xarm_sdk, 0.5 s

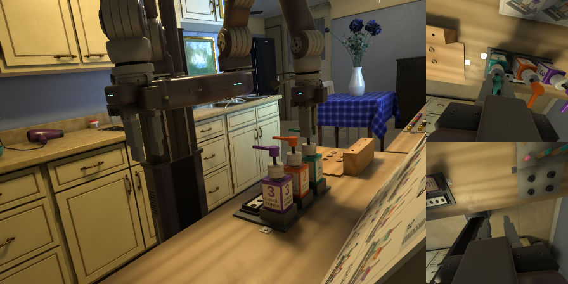R 285 -374 229, -1 1 -100, 1 -100 -1, 30. L 387 59 175, -2 -1 -100, 1 -100 1, 22. Base. Camera 715 -634 347, -69 69 -23, 72 68 -11
right.set_servo_cartesian([284.9, -373.9, 228.6, -179.6, 0.4, 0.8])
right.set_gripper_position(272)
left.set_servo_cartesian([387.3, 59.5, 175.1, 179.7, 0.9, 0.7])
left.set_gripper_position(199)
base.move(0.0, 0.0, 0.0)

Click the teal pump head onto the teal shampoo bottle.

right.set_servo_cartesian([284.9, -373.9, 228.4, -179.6, 0.4, 0.8])
left.set_servo_cartesian([388.6, 59.5, 173.1, 179.9, 1.4, 0.7])
left.set_gripper_position(128)
